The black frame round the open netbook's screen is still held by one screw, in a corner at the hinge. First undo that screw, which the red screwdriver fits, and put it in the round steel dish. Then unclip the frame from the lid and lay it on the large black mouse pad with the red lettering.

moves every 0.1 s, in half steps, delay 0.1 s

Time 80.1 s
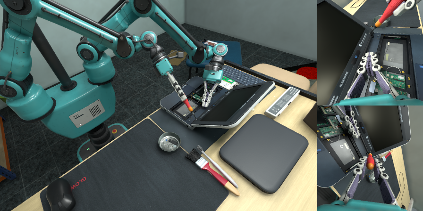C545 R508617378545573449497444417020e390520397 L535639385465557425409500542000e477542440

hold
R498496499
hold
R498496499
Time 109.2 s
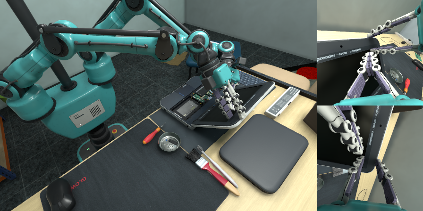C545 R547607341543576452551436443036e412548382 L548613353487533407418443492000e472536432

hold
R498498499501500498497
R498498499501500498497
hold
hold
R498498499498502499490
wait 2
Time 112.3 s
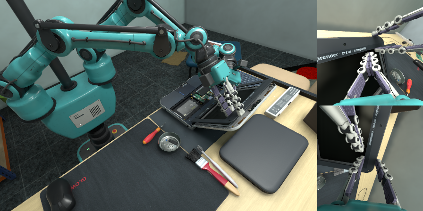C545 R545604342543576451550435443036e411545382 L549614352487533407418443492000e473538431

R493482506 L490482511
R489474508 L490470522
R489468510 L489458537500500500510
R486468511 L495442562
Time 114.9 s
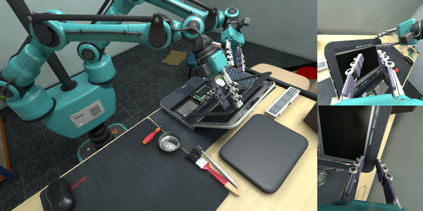C545 R543598344543576451550435443036e408540384 L559592386487533407418443491045e469531447

R433490445508500506500
R408488426510500507500
R395486413511500510500
R387486410511500510500
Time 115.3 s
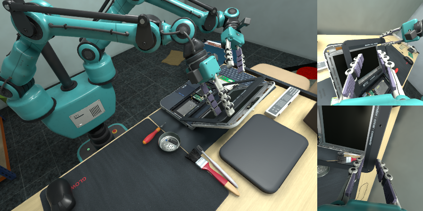C545 R532597335541579454552439441036e402532380 L559592386487533407418443492045e469531447

R387486410510500511500
R386486407510500511500
R386486407512500512500
R386486407513500510500
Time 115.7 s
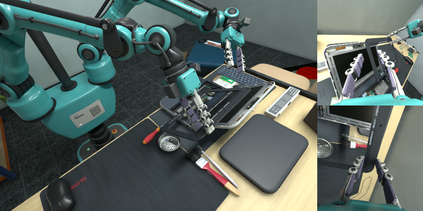C545 R514595320536584459556446437036e390521375 L559592386487533407418443492045e470531447

R386488409513502510500
R389494411511502510500
R399512409512502512500
R408534409515500516500
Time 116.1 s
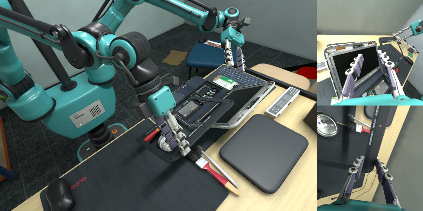C545 R495594305531589466559454434036e380515370 L559592386487533407418443492045e470531447

R420558407518500517500
R426572408520500518500
R429580407520502518500
R428582409520502518500
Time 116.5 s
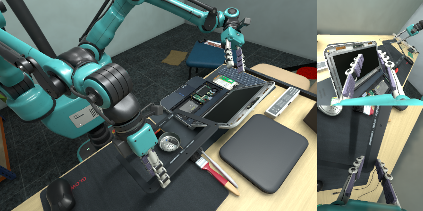C545 R484602292524594474562465430036e379517362 L559592386487533407418443491045e470531447

R428584409520502518500
R428586409522500519500
R429586410522500519500
R429586412520500518500
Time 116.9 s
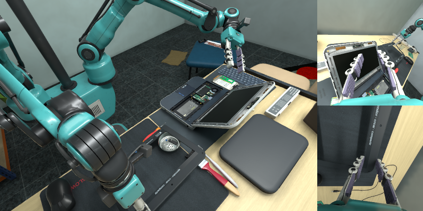C545 R471618275512598487565482426036e383525350 L559592386487533407418443491045e470531447

R431584417518500517500
R435584426517502517500
R452580447512502512500
R470576469507500508500
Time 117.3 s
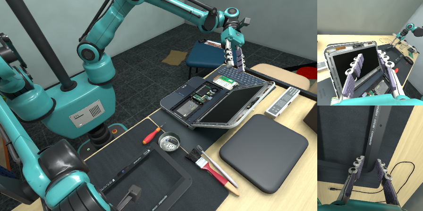C545 R460633261502600498566497425036e386539337 L559592386487533407418443491045e470531447

R486562487
R493546497
R496528500
R498516499
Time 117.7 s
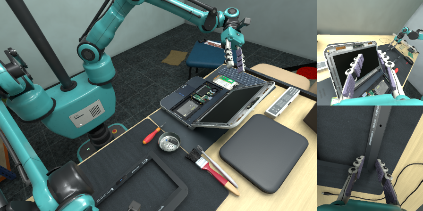C545 R457643258500600500566500425036e388547332 L559592386487533407418443491045e470531447

R498506499
hold
hold
R497496501
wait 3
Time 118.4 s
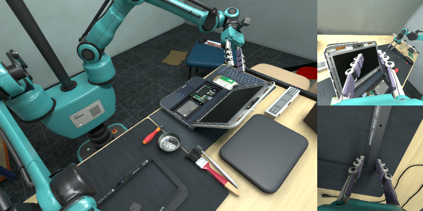C545 R457646258500600500566500425036e388548332 L559592386487533407418443491045e470531447

R497498501500500500511
hold
hold
hold
hold
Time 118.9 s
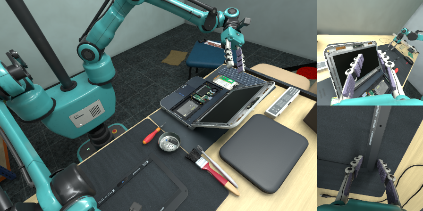C545 R457646258500600500566500425047e388548332 L559592386487533407418443491045e470531447

R497488501
R497474501500500500506
R493448506
R486422511500500500518
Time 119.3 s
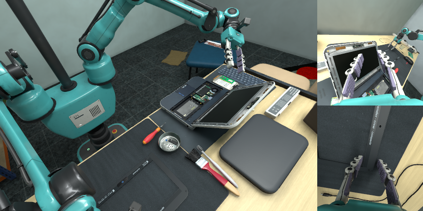C545 R457645258500600500566500425047e388548332 L559592386487533407418443491045e470531447

R476402522
R471392529501500498505
R474406528
R479430521
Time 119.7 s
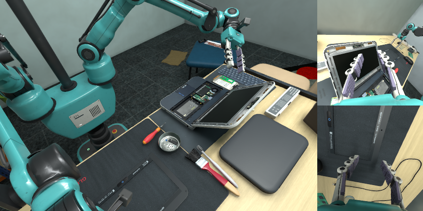C545 R454628262500600500566500425069e384538336 L559592386487533407418443492045e470531447

R488460512
hold
hold
hold
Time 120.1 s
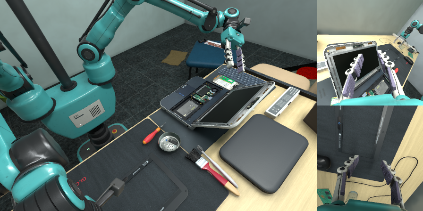C545 R453622264500600500566500425069e381532339 L559592386487533407418443491045e470531447

hold
hold
hold
hold
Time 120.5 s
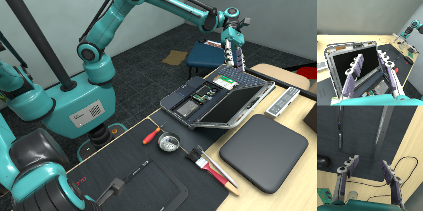C545 R453622264500600500566500425069e381532339 L559592386487533407418443491045e470531447

hold
hold
hold
hold
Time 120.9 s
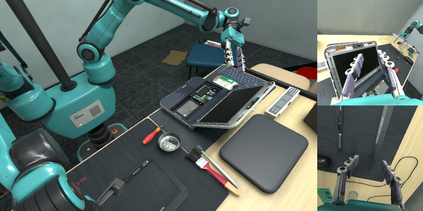C545 R453622264500600500566500425069e381532339 L559592386487533407418443491045e470531447

done
